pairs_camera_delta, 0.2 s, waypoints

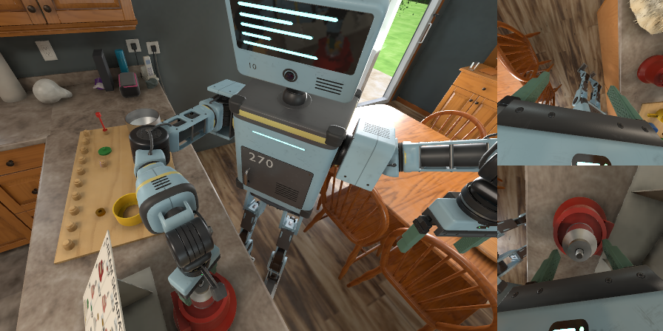R -119 293 575, -5 73 68, -56 55 -62, 80. L 365 159 459, -6 72 69, -100 -3 -5, 110. Base. Camera 797, 6 -72 -69

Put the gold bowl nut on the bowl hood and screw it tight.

R: position x=-7 y=-32 z=-20 rotation rx=+0.0 ry=-0.7 rz=-0.7 | L: position x=+0 y=+0 z=+0
